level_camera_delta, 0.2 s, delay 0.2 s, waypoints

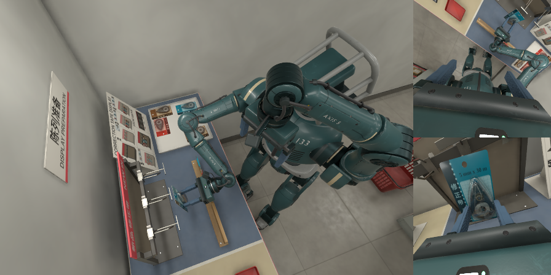R -106 953 308, -91 26 -31, -29 11 95, 52. L 133 483 290, 0 100 0, -64 0 77, 110. Base. Camera 1106, -1 84 55, 100 1 0

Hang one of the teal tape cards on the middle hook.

R497499495498500505498 L500500501 B500500500
